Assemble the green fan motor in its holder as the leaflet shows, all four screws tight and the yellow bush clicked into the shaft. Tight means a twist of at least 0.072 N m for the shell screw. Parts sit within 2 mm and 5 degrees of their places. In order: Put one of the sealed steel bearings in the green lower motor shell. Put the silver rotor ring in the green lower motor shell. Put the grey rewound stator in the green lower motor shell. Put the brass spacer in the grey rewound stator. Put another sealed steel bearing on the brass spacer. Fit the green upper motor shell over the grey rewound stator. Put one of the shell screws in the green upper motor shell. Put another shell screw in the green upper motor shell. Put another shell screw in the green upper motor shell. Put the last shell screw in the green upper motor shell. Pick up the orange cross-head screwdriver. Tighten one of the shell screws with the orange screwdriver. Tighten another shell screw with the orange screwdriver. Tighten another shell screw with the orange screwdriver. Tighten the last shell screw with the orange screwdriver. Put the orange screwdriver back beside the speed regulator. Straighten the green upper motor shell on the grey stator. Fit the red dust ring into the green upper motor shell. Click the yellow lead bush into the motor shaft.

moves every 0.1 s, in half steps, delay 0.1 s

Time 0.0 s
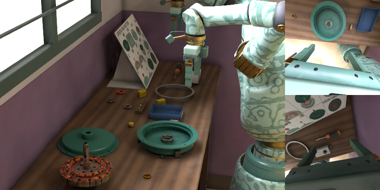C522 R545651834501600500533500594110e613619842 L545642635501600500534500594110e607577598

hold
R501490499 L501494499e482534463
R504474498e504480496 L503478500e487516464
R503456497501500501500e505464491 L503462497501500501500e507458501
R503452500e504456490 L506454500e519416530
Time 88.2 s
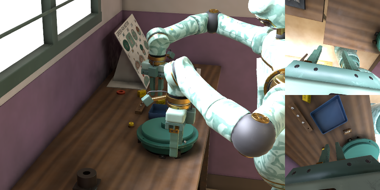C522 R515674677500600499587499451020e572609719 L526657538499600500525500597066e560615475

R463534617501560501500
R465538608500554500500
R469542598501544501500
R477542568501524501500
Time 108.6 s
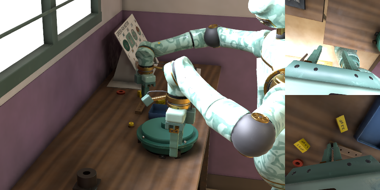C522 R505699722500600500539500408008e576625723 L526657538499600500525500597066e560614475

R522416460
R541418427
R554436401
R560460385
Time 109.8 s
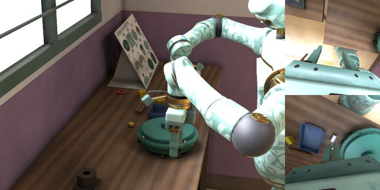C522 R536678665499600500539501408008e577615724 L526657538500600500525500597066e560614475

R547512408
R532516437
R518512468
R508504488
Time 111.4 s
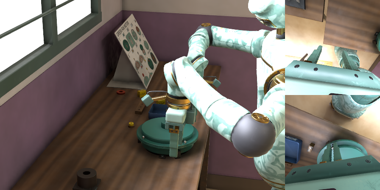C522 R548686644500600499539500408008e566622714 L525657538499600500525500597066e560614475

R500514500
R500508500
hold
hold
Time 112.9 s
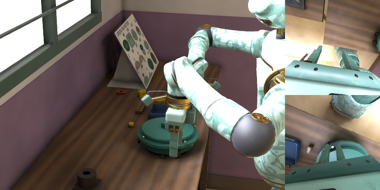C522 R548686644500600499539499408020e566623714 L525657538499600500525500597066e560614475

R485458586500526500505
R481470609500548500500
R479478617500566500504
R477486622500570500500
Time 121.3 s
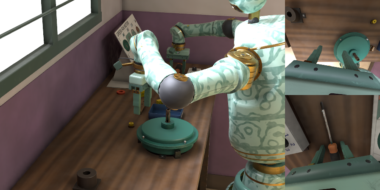C522 R547702823500600500402500521050e604631781 L502657605499600500544500590066e524614538

hold
hold
hold
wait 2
R501472499
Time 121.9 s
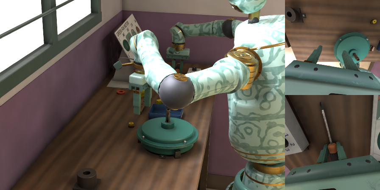C522 R547702823500600500402500521026e604631781 L502657606499600500544500590066e523614538

R501442496
R496420472
R493418445499496501500
R488430433495474506500
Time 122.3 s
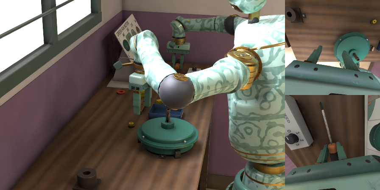C522 R546692821500600500402500521026e608626783 L502657606499600500544500590066e524614538

R486446429489448512500
R483458420488432516500
R481460410490428518500 L502498504501504499500
R479462401491426522500 L505488531507520495500
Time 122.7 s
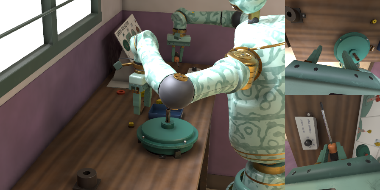C522 R544680806493600494401493490026e616622784 L502657606500600500544500590066e523614538

R477464391493426523500 L508476563512540489500
R476468388496428526500 L511468590518556486500
R475468384497428527500 L513464603523566486497
R475466381499428528500 L513462608529568488500
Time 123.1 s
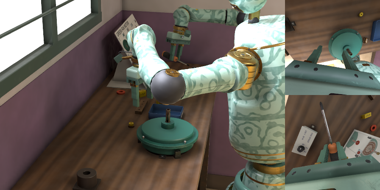C522 R539673784483597484421477443026e621621785 L503653617507599507565490575066e517613545

R473464380500428530500 L513462608532568491500
R473464380502430534500e494496500 L513460608534566492500
R476466382503432535500 L513460605537564495500
R476464380506432538500 L515460607540564498500
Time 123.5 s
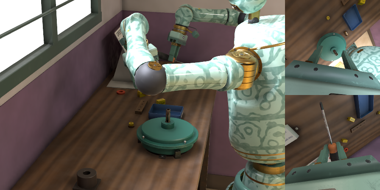C522 R534666759474593474466465413026e620621785 L505645640521595522591473532063e506613560

R476464380508432539500 L515460607541564499497
R475464381509434541500 L513460608544562502500
R475464384511436542500 L512460607546558506500
R475464381514438545500 L513458605547556507500
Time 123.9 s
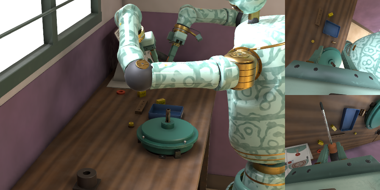C522 R530658734464586464520469407026e615621784 L508636662535586536593471478060e499618578

R476464382515440546500 L515458604549554508500
R478468395514448542500e448496489 L511464593546546509500
R482472412511456536500 L510470576540536509497
R491482447507474522500 L505482545524520506497
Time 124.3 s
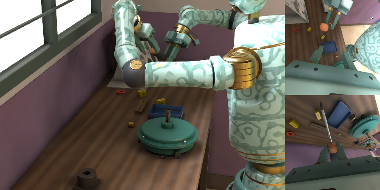C522 R525652711456578455563491423026e604621782 L510628684547575547578490438060e497623598

R496492478
L500498503
hold
hold
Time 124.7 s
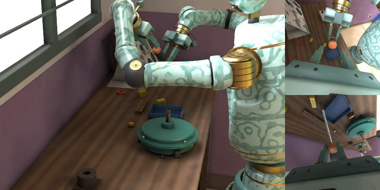C522 R524649704454575452572500430026e600621781 L510626690549571551572499430057e498625603

hold
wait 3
L515514510503500500500
L528530525
L540544536
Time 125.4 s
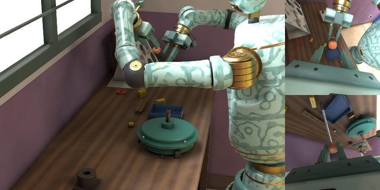C522 R524649704454574452572500430026e600621781 L511627691549570551572500431057e498626603

L542552540
L539548537
R501498499 L533540529
L525532523
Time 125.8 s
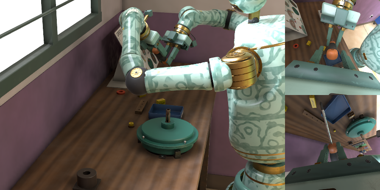C522 R524649704454575452572500430026e600621781 L519637699549570551572500431057e499634609

L518524516
L510512509
L506504502
hold
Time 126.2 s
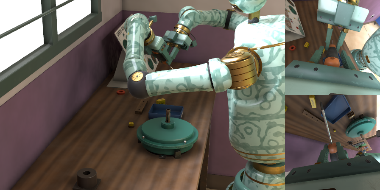C522 R524649704454574452572500430026e600621781 L523642703549570551572500431057e501638611

hold
L500498500501500499460
L500498500501500499460
L501500499500500500460
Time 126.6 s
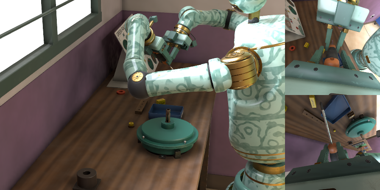C522 R524649704454574452572500430026e600621781 L523643703550570552572500431042e501638611

L503500500500500500490
L503500500500500500490
L501498499500500500490
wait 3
L503500500
hold
hold
R500498500500500500526
hold
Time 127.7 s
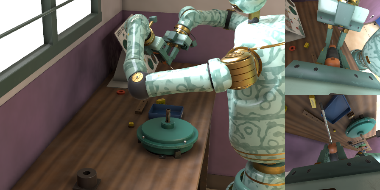C522 R524649704454575452572500431026e600621781 L523643703550570552572500431033e501638611

hold
hold
R507492504 L496498499490488496500
R518476513 L486496498470468492500e493464505
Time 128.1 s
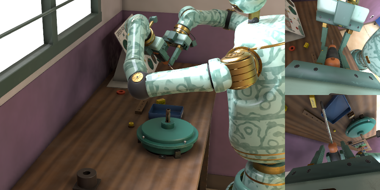C522 R524649704454575452572500431052e600621781 L523643703550570552572500431033e501638611

R531478528507496498500 L481494497457454488500
R545496543518490495500 L481494497453446487500
R562514560529482488500 L480494496455444487500
R580524582540476482500 L477494496457442488500
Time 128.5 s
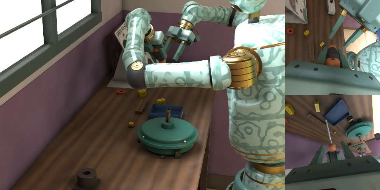C522 R530647710456578455574503433052e606618783 L520642702542579545588477458033e499628612

R592528592544472478500 L479494497460442491500
R596528596545468473500 L479492497460440494500
R598528598544468472500 L480492496461438495500
R598526598541468469500 L478492494464436498500
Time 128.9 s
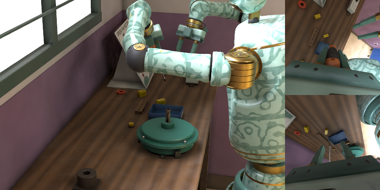C522 R547652729475593474587510451052e619614784 L515641702532588534593464507033e499614615

R589522590537470471500 L480494496466434499500
R571516571528474474500 L479492497469434502500
R548512548519482482500 L477492496470434503500
R524504521509492490500 L478492494473434506500
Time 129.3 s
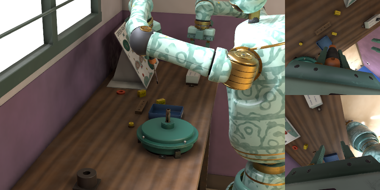C522 R565657748496600495596503472052e630613784 L511641701520595522577470557033e503601618

R506500505 L480492496475432507500
L477490496478432510500
L479490497479432511500
L480490496482432514500
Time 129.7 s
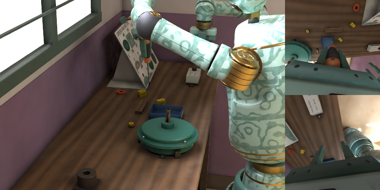C522 R567658751500600499597500476052e631612784 L506639700509599509540488591033e508590624

L484492497487446512500
L493494496493472507500
hold
hold
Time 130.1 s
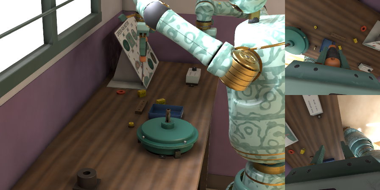C522 R567658751500600499597500476052e631612784 L503638700500600500504500600033e513584628

hold
B497502504
B488508515
B476517529
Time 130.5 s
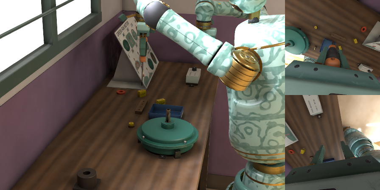C522 R567658750500600499597499476052e630612784 L503638699500600500504500600033e514584627

B466523542
B460527549
B460527550
B464524544
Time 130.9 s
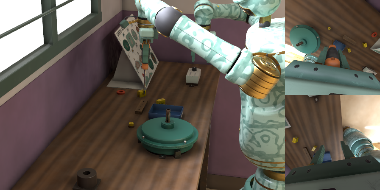C522 R564657730500600499599500487052e623612771 L505638672500600500493500600033e524584602

B474518532
B487509516
R498504506500500500500
hold
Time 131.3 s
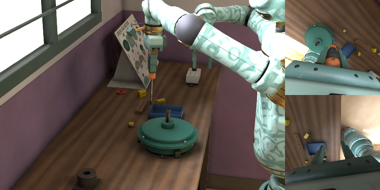C522 R563657712500600500600500497052e618612759 L511638649499600501483499599033e535584582

hold
hold
L501498499
hold
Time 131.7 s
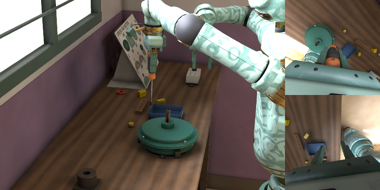C522 R563658712500600500600500497052e618612759 L511638649500600500483500599033e536584582

hold
hold
L503518500
L500538503
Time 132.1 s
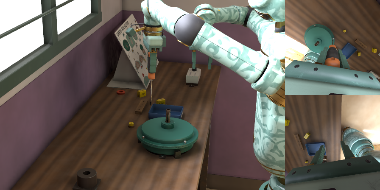C522 R563658713500600500600500497052e618612759 L510638650500600500483500599033e536584582

L500546503
L500540503
L501524501
hold
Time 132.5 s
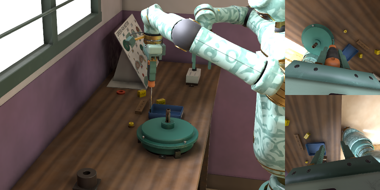C522 R563658713500600500600500497052e618612759 L510647650500600500483500599033e534588582

hold
hold
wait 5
L509510505500480500500
L513520509500460500500
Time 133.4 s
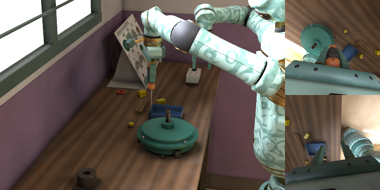C522 R563658713500600500600500497052e618612759 L510648651500600500482500598033e533589582

L512520508501452501500
L504514501501454501500
L501510499501470501500
L500508500
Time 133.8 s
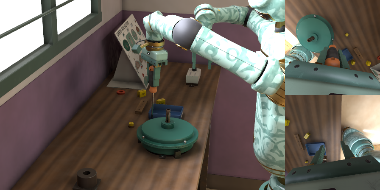C522 R563658713500600500600500497052e618612759 L512653652500600500451500587033e534588584

L500506500
L501506499500508500500
L503504500499548499500
L501500501499592499500
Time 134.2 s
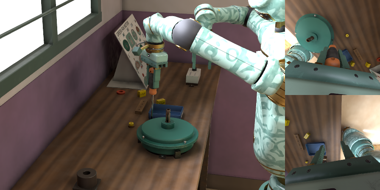C522 R563658713500600500600500497052e618612759 L512654652499600500454500589033e534588584

L501500501498616496500
L501500501498622496500
L503502503497622497500
L503502503497622497500
